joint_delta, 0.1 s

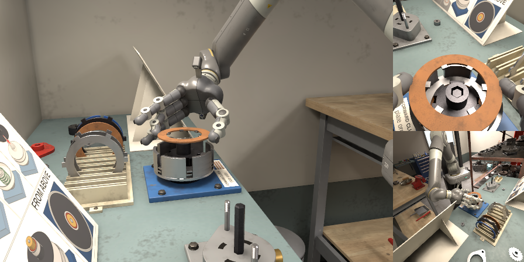R joints 31 39 -4 99 22 108 -88, 568 -73 113, 14 90 -42, 99 -15 0, 108, tips 0 -70 176, 30 95 177, 0 62 178, -30 94 177. Torso joints 690. Base. Camera 424 640 332, 16 -95 -29, -99 -16 -2

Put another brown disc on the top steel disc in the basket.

R498501499501504493500485t500511501i500500500m500483500r500500500 B500500500
